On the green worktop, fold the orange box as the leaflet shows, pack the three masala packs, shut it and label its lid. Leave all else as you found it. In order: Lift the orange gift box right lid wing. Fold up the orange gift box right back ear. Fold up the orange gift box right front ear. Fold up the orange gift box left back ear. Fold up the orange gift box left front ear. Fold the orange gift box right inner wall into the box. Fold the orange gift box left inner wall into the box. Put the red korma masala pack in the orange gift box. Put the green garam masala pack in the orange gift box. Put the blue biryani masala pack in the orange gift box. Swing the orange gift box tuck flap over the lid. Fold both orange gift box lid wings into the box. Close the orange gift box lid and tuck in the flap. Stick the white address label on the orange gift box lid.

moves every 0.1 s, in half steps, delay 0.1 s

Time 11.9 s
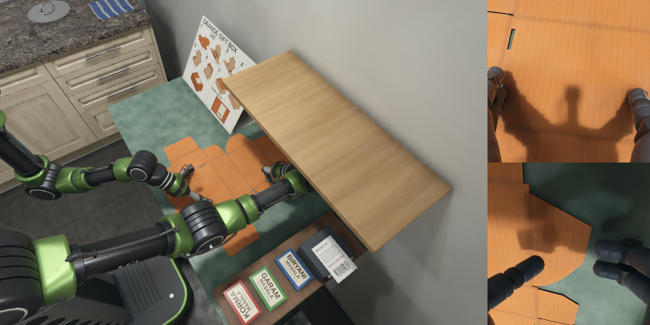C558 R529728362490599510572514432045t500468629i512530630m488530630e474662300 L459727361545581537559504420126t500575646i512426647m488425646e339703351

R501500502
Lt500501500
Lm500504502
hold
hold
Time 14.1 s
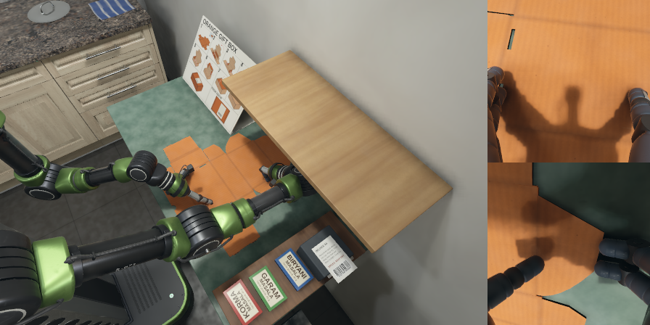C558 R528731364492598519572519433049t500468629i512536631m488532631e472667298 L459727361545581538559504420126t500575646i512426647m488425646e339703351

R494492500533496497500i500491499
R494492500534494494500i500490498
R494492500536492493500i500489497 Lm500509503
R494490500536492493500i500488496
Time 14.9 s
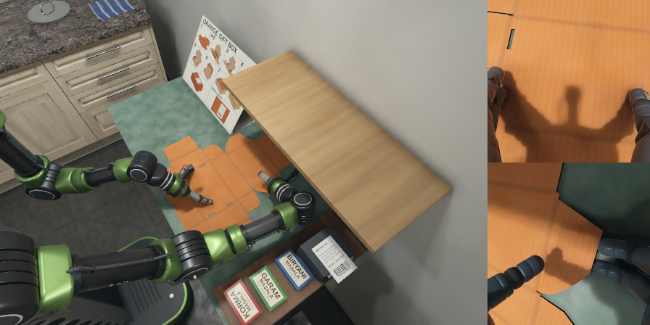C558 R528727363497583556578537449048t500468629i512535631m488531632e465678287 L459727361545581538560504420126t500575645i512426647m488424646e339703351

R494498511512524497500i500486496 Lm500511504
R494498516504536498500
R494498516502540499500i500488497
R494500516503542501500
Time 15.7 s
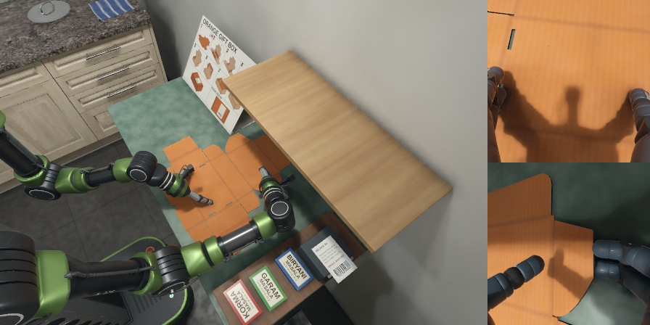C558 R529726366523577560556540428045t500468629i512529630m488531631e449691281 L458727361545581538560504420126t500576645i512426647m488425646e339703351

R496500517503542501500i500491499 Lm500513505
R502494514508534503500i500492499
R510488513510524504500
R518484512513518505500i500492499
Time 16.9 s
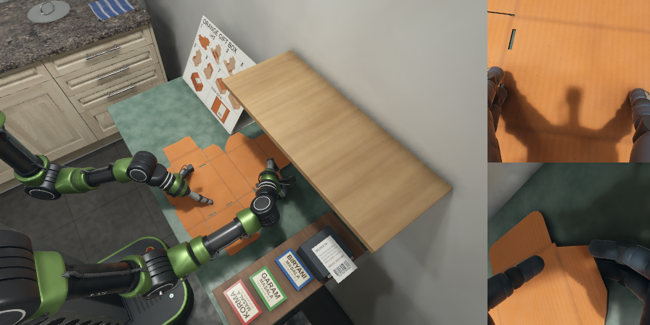C558 R533722369539573556527549417044t500468629i512527630m488531631e441694280 L458727361545581538560504420126t500576645i512426647m488425646e339703351

R500500504503496501500
R497500514506484504500i500502500
R495498524511470506500i500502501m500498500 Lt500500501
R492496532514460507500 Lm500515505
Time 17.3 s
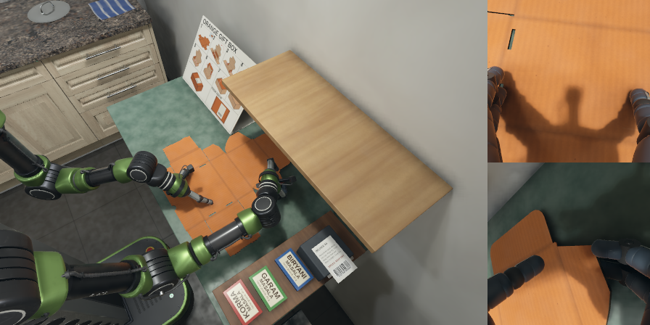C558 R533723369537573558529550419046t500468629i512530630m488533631e442694280 L459727361545581538560505420126t500576645i512426647m488425646e339703351

R489494535514456507500i500500501 Lt500500501
R487490536511454506500m500496499 Lm500516505
R485488532510454504500m500495498 Lt500499500m500517505
R482486529509452505500i500497502 Lm500518505
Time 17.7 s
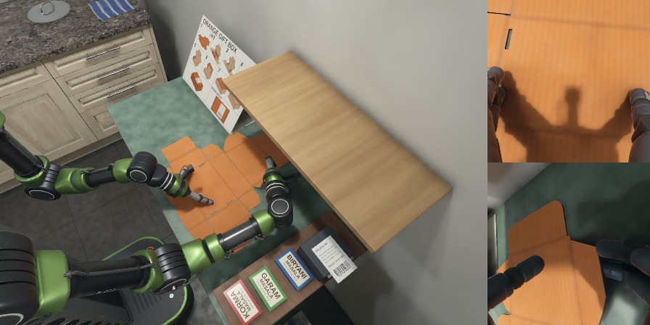C558 R531721374519569570545557432048t500468629i512533629m488534632e452688283 L459727361545581539561504421126t500576646i512426647m488423646e339703351

R480480526508452503500m500496499 Lm500519506
R479462511509460496500 Lm500519506
R471446497511468489500 Lt500497501m500519506
R461430486513476484500i500498500m500498500 Lt500496501m500520506
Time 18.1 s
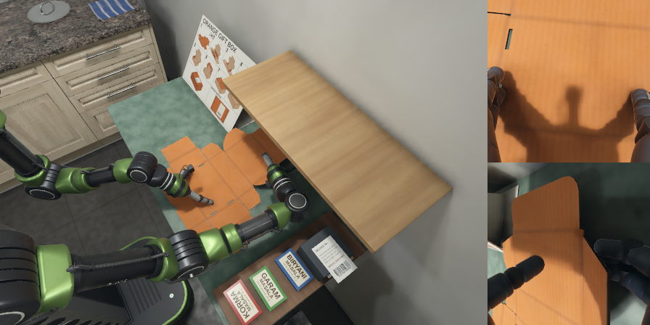C558 R528717378498565576561561450046t500468629i512532631m488530630e463679288 L459728361544581539561504421126t500577645i512426647m488424646e339703351

R454420478515482479500
R444414469517488473500 Lm500521506
R433414459520492470500i500498500 Lt500495502
R420418449523496467500 Lm500522506
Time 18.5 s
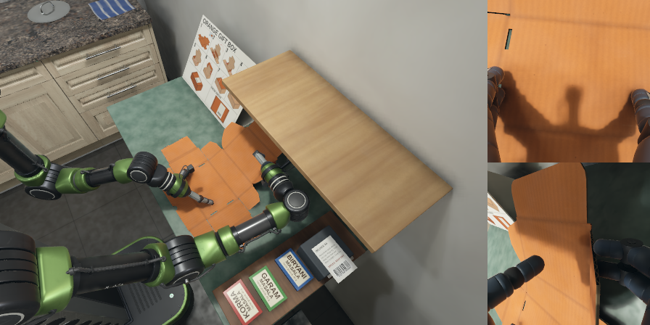C558 R521704375496558581574556463046t500468629i512531631m488531631e458684285 L459728361544581539561504421126t500577644i512426647m488424645e339703351

R411426442526498465500 Lt500494503m500522507
R405438438528498462500i500499499 Lm500523507
R401450435528498462500
R398466434528500462500m500497499 Lt500494503m500524507
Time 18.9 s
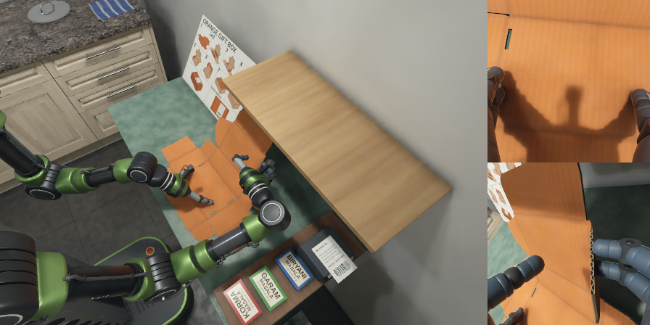C558 R509691366505548588584546470046t500468629i512530631m488531631e442695276 L459728361544581539561504421126t500577644i512426647m488424645e339703351

R395482431528500462500 Lt500493503m500525507
R396498433528500462500i500501500
R398510434526498463500 Lm500526507
R404520436526498463500 Lt500492503
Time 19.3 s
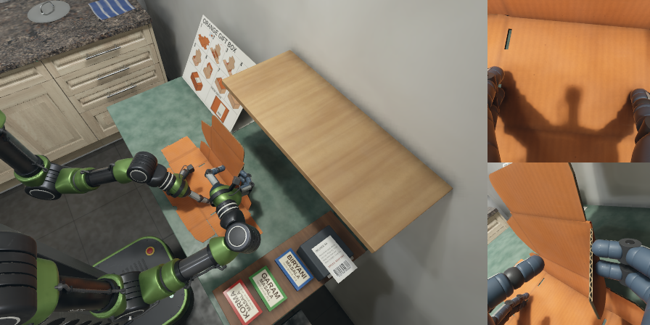C558 R489686353515528595594527477046t500468629i512530630m488533631e421702266 L459728361545581539561504421126t500577645i512426647m488423645e339703351

R416524444522498469500m500495498 Lm500527508
R473510477509500490500m500494498
R536490513492500512500 Lm500528508
R584480539479500528500m500494499 Lt500491504m500528508
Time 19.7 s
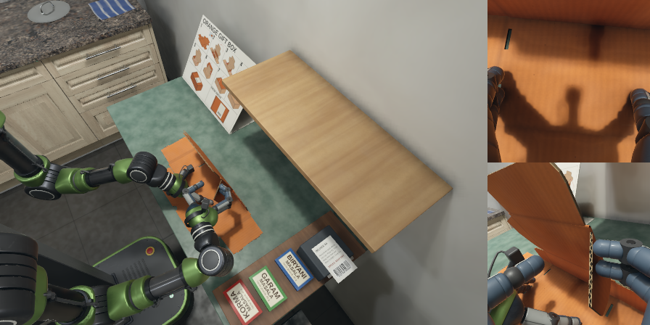C558 R476689343518513597597512480046t500468629i512530630m488533630e403703259 L459728361545581539561504421126t500577645i512426647m488424646e340703351

R602484546474502537500 Lm500529507
R607496544474504537500
R607508537474506535500 Lt500490504
R599518519471508534500 Lm500530507
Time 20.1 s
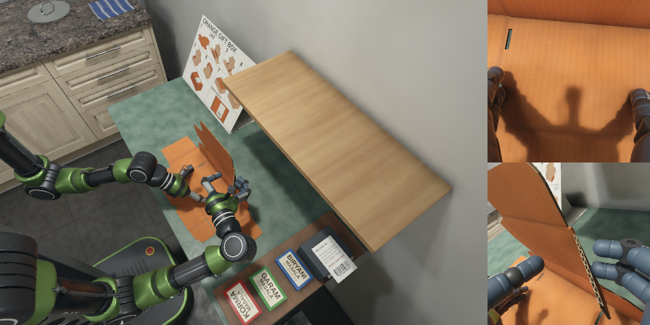C558 R492686350515529595593527477044t500468629i512530630m488528630e423701266 L458727361545581539561504421126t500577645i512426647m488424646e339703351

R591524501470510532500m500501500 Lt500489504
R578532478470512528500m500501501
R562544463475510523500m500502501
R541566448485506515500m500503501 Lt500488504m500531507
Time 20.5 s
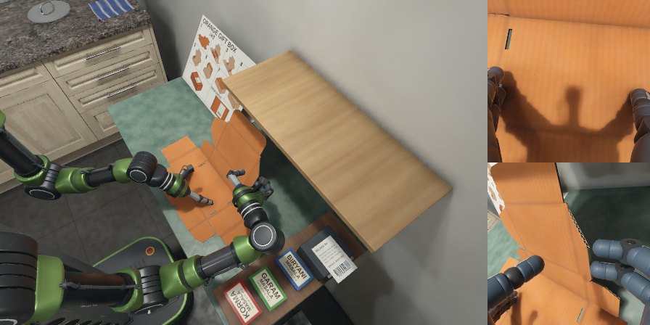C558 R508691351511547587586540467044t500468629i512530630m488528630e439697271 L458727361545581539561504421126t500577645i512426647m488424646e339703351

R522584443495500509500 L494530502
R504590464503496503500 L489530509m500532507
R493582490506494500500 L484530518t500488505
R487574510508494499500 L480530524t500487505m500532507
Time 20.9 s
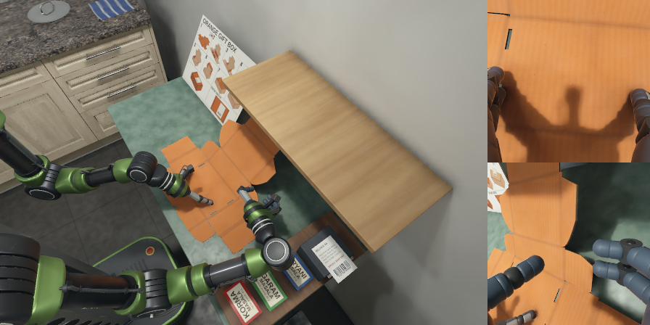C558 R513704342508552585582544464045t500468629i512530630m488530631e440697268 L458727361545581539561505421126t500577645i512426647m488425646e339703351

R484572518507492497500 L479532528
R484572520507492497500 Lm500525505
R486568519507494497500 L491536519m500520504
R491548515 Lm500515503
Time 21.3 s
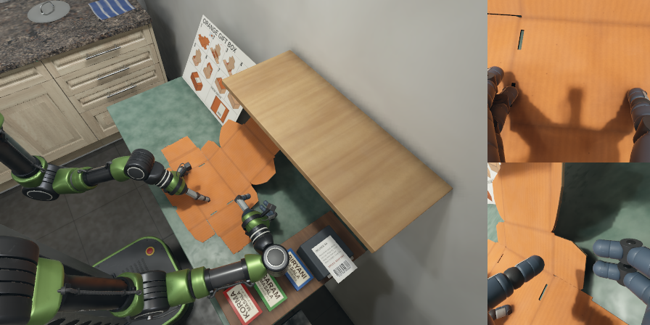C558 R511717344505548588584545471045t500468629i512530630m488531631e439697268 L456727363544581540560507420125t500574646i512426647m488437650e338702351

R497524508502498499500 Lm500512503
Lt500490503m500509503
Lm500506502
Lt500491503m500504502
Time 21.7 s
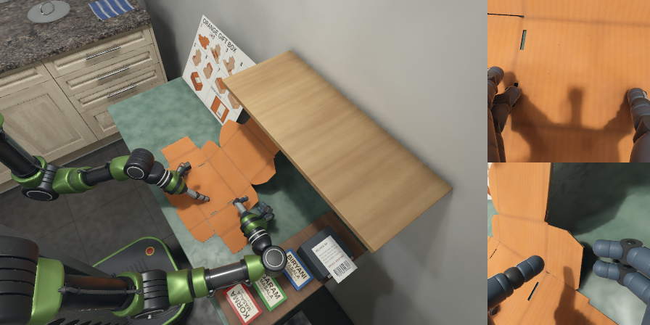C558 R509722345504545589585545473045t500468629i512530630m488531631e439697269 L455727364543581540560507421124t500573646i512426647m488439650e338702351

R500502506 Lm500501501
Lt500492503m500499501
R501502508 Lt500493503m500497500
R502504510 Lm500494499
R503504512 Lm500492498
Lt500494502m500491497
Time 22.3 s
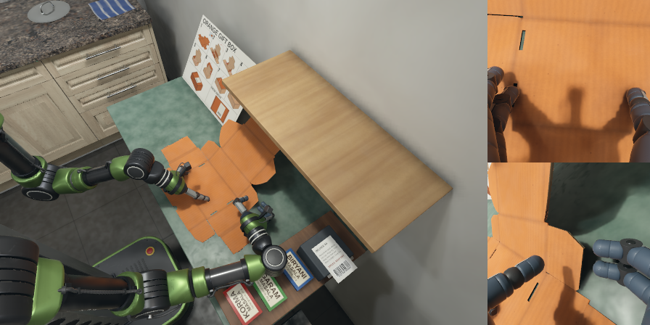C558 R509723346504545589585545473045t500468629i512530630m488531631e439697269 L456727364544581540560507420124t500573646i512426647m488437650e338702351

Lt500495502m500490497
Lm500489496
Lt500496501m500487496
Lt500497501m500486495
R495508515500498500500 Lm500485494
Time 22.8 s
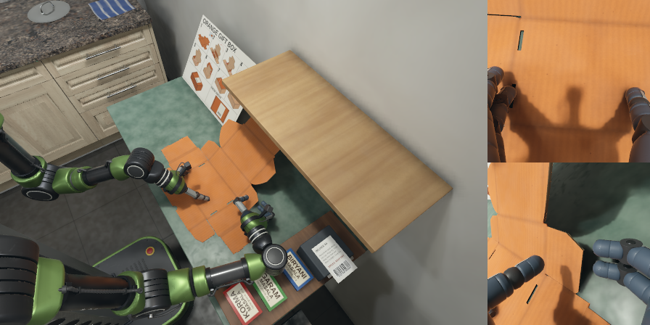C558 R509723346504545589585545473045t500468629i512530630m488531631e440697269 L456727364545581539559506420125t500572647i512426647m488434650e337702351

R490520537500496500500 Lt500498501m500483493
R481522547500494500500 Lt500499500m500482492
R472512542 Lt500499500m500480492
R463498526 Lt500501500m500479491
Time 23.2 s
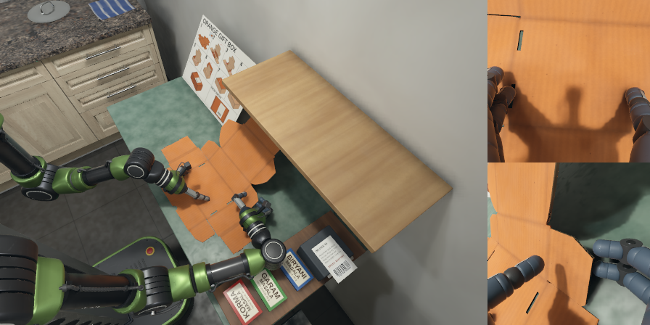C558 R508724351502545589586544475045t500468629i512530630m488530630e440696271 L456727364545581538559506420125t500572647i512426647m488434649e337702351

R455482510499498503500 Lm500478491
R452466505 Lt500502500m500477490
R451456508 Lt500502499m500475489
R449460519 Lt500503499m500474488
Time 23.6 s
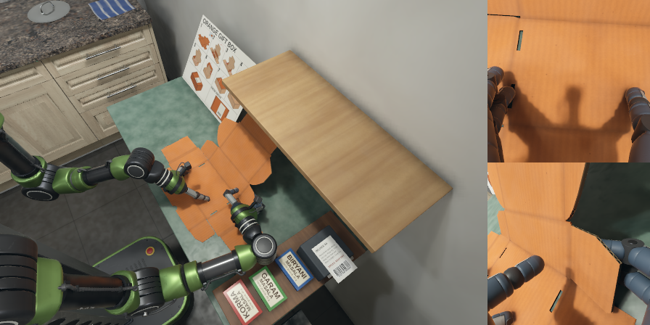C558 R500721353501546589586545476046t500468629i512532631m488531631e434698270 L456727364545581538559505420125t500572647i512426647m488433649e337702351

R450468532i500499500 Lt500503498m500473487
R451480544 Lt500504498m500472487
R457494553 Lm500471486
R466502549m500497499 Lm500499500
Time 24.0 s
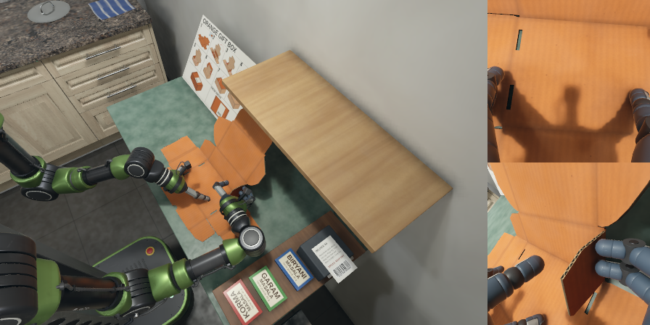C558 R491716358501546589586545476048t500468629i512533631m488532631e428700269 L456728365546581537560503420126t500577644i512426647m488411639e337702351

R481506527i500498500 Lm500516508
R492498497496504502500i500499500 Lt500495502m500520510
R496490469487510505500 Lt500493503m500522510
R492482451479514507500 Lt500493504m500523510
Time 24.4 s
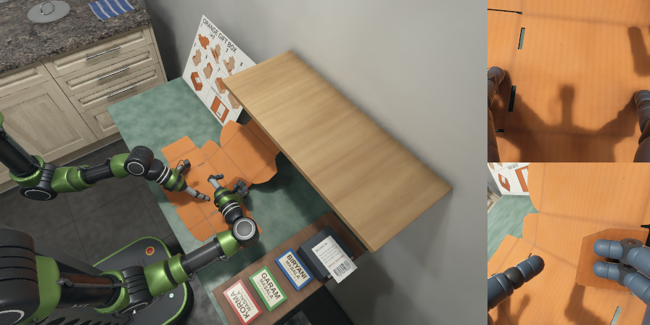C558 R488716363501547588586545475045t500468629i512531631m488530630e425701270 L455729366546581536560501420126t500581643i512426647m488410639e336702351

R489478444475518508500 Lt500492504m500525510
R491476447479516507500 L497514499t500492504m500526510
R496470454486510504500m500500501 L497496499t500491504m500528511
R499472466m500501501 L497486499t500490504m500528510
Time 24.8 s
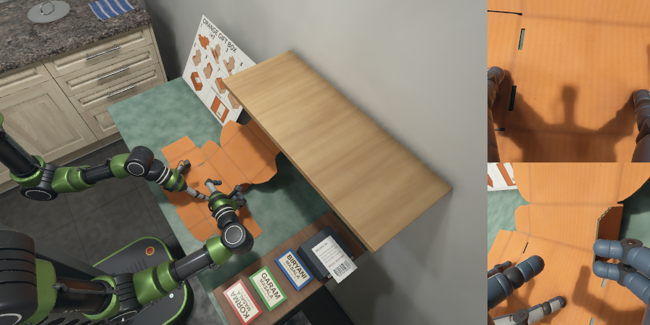C558 R486712353508559580580544460045t500468629i512531631m488530630e419702266 L455728365545581537560503420126t500579644i512426647m488418642e336702351

Lt500490504m500525508
Lm500518505
Lt500502499m500510503
R497498499 L497500499t500505498m500505502
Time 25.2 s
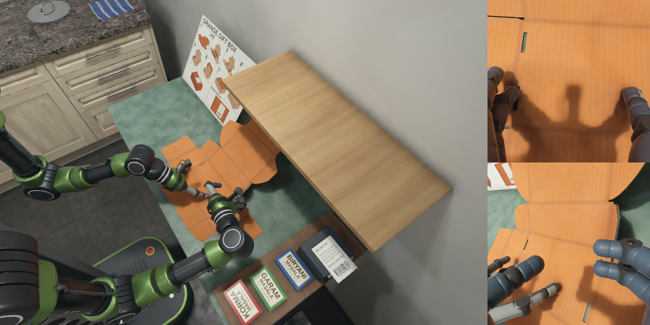C558 R487709349508560579580543459045t500468629i512531631m488531631e418702265 L455726365543582538559506420121t500569648i512426647m488438650e338703351

Lt500505498m500499500
Lm500496499
Lt500502499m500493498
R498498496 L500502500m500491497
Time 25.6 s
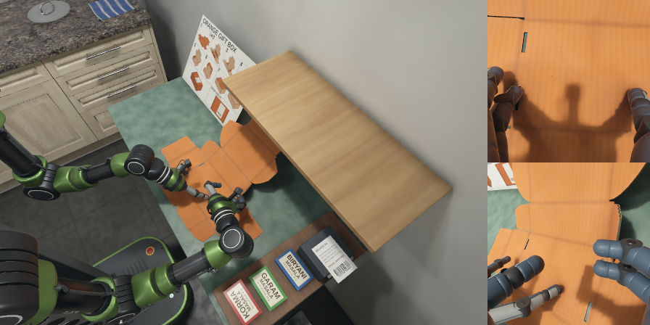C558 R487709349508560579580543459046t500468629i512531631m488531631e418702265 L455726365544582538559505419124t500574646i512426647m488440651e338702351

R497496493 Lm500490497
Lm500490496
Lm500491497
Lm500496498
